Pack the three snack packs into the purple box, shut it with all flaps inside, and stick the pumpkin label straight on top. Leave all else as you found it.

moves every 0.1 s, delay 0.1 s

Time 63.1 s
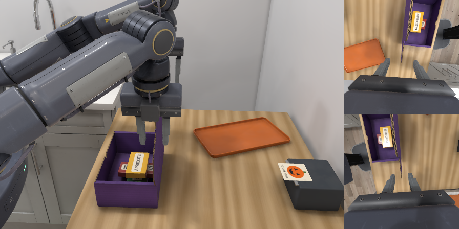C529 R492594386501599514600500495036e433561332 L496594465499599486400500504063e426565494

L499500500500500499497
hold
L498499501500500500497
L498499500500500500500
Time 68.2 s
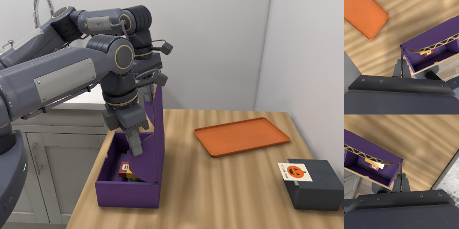C529 R481605393516599506546498411002e423551328 L485605458515599492446502416002e416561510

R494500508501520498500 L493500493498480497500
R494500508501520497500 L493501493498480497500
R493501508501519496500 L493501493498481496500
R492502507502519494500e496492505 L492502493498482494500
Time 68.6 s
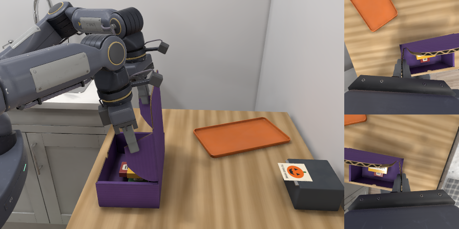C529 R480606396520598502520498402002e421547331 L482606455520598496471502404002e413557510

R490505507502516490500 L489505494497484490500e488492509
R488507506501513486500 L487507496497487486500
R485510505501509483500 L485510498497491483500
R484511503500505482500 L485512500497495482500
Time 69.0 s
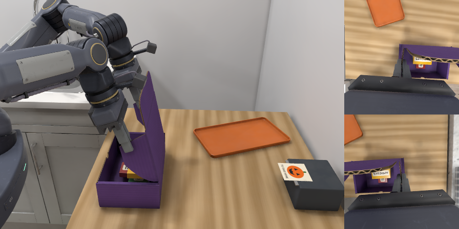C529 R476608399534594498496500400002e417542332 L479608452534594498494500400002e408552513

R485513501499502481500 L485513501498498481500
R486514500499501481500 L485514501499499481500
R486515500498500481500e498496507 L486516501499500480500e485493506
R487516499498500481500e509502508 L487517502499501480500e492500506
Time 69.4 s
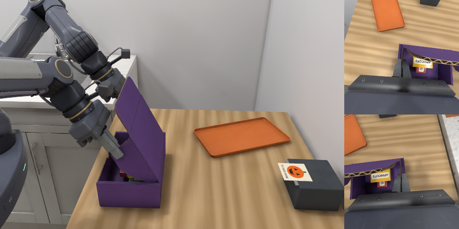C529 R470613399558581497493501400002e410536334 L473613452559581498498499400002e398547517

R489517500498500481500e521508511 L489518502500501481500e502507506
R491516500499500482500e530514514 L491517501499500482500e512515506
R493513500499500485500 L493514500499499485500
R495509500500500489500 L495510500499499489500
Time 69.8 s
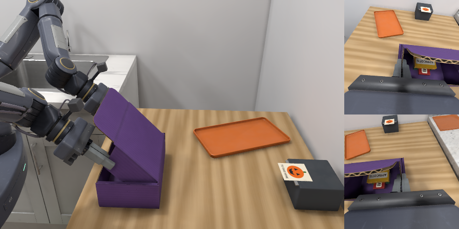C529 R466621399578562496494501400002e417539338 L469620453579561496496499400002e397549520

R497504501500500494500 L497505500499500494500
hold
hold
hold
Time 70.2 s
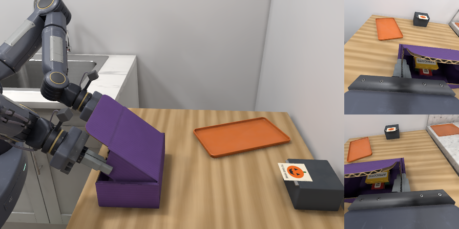C529 R465623399584553496494501400002e424542342 L467623453585553496496498400002e401554521

L499500500500500500518
R499499500500500499500
hold
hold
hold
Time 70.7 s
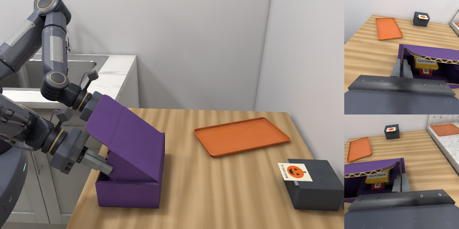C529 R465623400584553496494501400002e424543342 L467623453585553496496498400015e401554521

hold
L495496501
L487490502
L480486510
